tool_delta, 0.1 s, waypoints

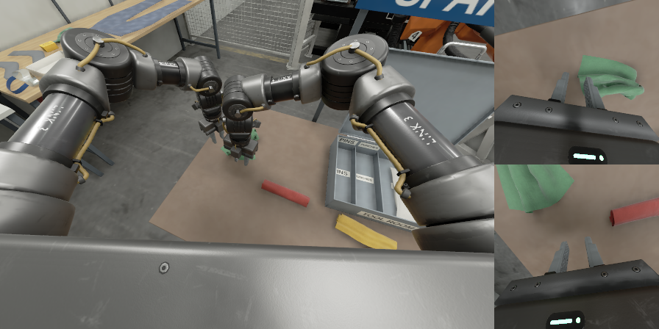R -22 549 361, 0 100 0, 90 0 -44, 31. L -127 563 487, 0 100 -1, 74 0 67, 30. Base. Head 2 58. Camera 1493, 0 85 53, 100 0 0

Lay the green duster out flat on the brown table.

R522502509500500527500 L504510513499501497500 B500500501 E501500
